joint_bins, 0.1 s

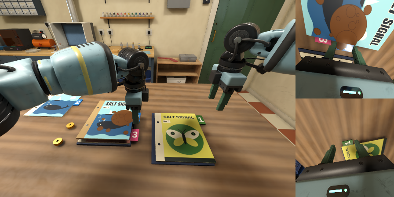R joints 152 48 -106 90 -73 94 -41, 563 -305 98, 1 0 -100, -99 16 -1, 60. L joints 139 3 -99 65 -74 89 141, 589 -14 38, 0 0 -100, 99 -16 0, 49. Torso joints 272. Base. Head -7 34. Camera 242 -11 351, 82 -11 -56, -13 -99 0

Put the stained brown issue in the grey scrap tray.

128 128 128 128 128 128 128 140 130 128 129 127 129 130 127 92 128 128 128 128 128 128
